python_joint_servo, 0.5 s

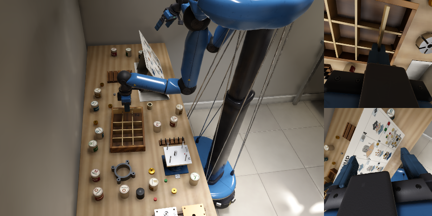R joints -20 14 128 0 -112 20, 511 -58 1199, 47 17 -87, 4 -98 -17, 94. L joints 38 -6 105 0 -100 11, 326 410 933, -2 -2 -100, 75 -66 0, 4. Torso joints 845. Base. Camera -511 1087 2017, 46 -54 -71, -73 -69 5
right.servo_j([-0.351, 0.241, 2.236, -0.003, -1.955, 0.350])
right.gripper.move(0.094)
left.servo_j([0.672, -0.105, 1.827, 0.002, -1.745, 0.184])
left.gripper.move(0.004)
torso.move(0.845)
base.move(0.000, 0.000, 0.000)

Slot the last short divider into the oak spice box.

right.servo_j([-0.351, 0.240, 2.237, -0.003, -1.956, 0.350])
left.servo_j([0.677, -0.072, 1.750, 0.011, -1.745, 0.180])
left.gripper.move(0.000)
